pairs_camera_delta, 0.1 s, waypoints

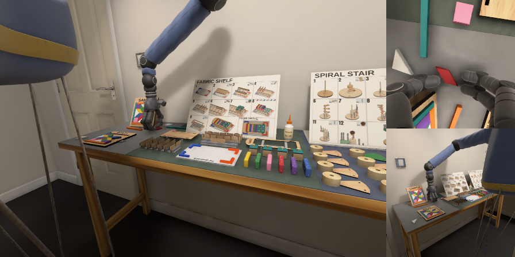R -217 1 983, 5 96 26, -37 26 -89, 41, tips 0 -33 159, 15 31 160, -15 32 160. Camera 254, -5 -96 -26

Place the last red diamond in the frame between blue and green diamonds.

position x=-1 y=+1 z=+0 rotation rx=+0.3 ry=-0.1 rz=-0.1 grip=-1 thumb thumb_x=+0 thumb_y=+0 thumb_z=+0 index index_x=+0 index_y=+0 index_z=+0 middle middle_x=+0 middle_y=+0 middle_z=+0
